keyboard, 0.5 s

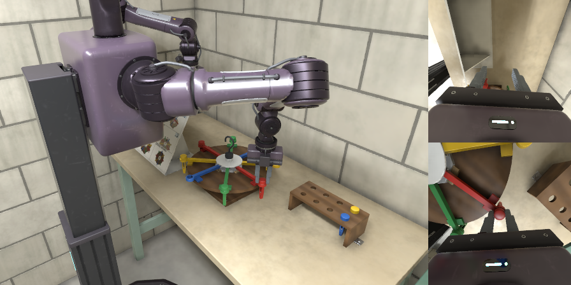R 157 611 873, -1 100 0, 99 1 -15, 24. L -103 473 1326, 0 100 0, 83 0 56, 56. Base. Camera 743, 0 47 88, 100 1 0

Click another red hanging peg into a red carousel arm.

R> z16
